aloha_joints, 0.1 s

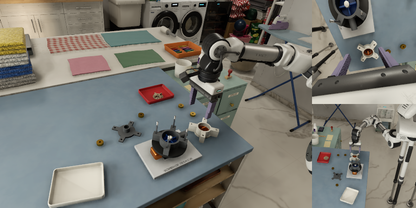R joints 56 97 -77 126 -76 96 -21, 611 55 155, 0 0 -100, 100 5 0, 78. Torso joints 678. Base. Camera 189 476 582, 70 -40 -60, -45 -89 7
[0.975, 1.701, -1.345, 2.204, -1.327, 1.670, -0.367, 0.71, 0.678, 0.000, 0.000, 0.000]

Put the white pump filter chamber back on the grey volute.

[1.079, 1.640, -1.421, 2.217, -1.422, 1.650, -0.475, 0.71, 0.679, 0.000, 0.000, 0.000]
